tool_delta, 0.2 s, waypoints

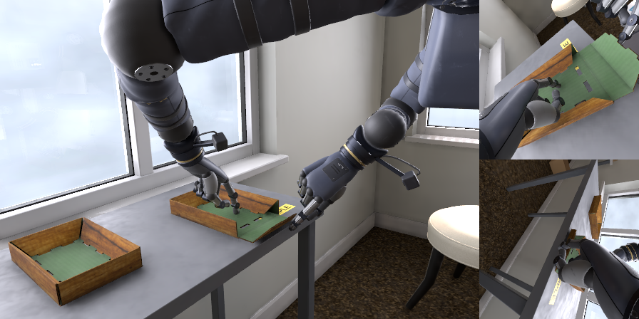R 140 303 724, -26 77 59, -81 16 -57, 0, tips 33 78 95, 29 110 122, 5 40 64, -10 37 59, -22 38 55. L -74 315 738, -10 99 -14, -59 -17 -79, 0, tips 32 -78 95, 33 -113 120, 5 -40 64, -10 -37 59, -22 -38 54. Camera 1115, -1 25 97, 100 4 0

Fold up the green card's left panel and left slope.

R497501504498501500500t500500501i500500500m500500501r500501500l500500500 L501501517491500499500t500499500i494505503m500500500r500500500l500500501
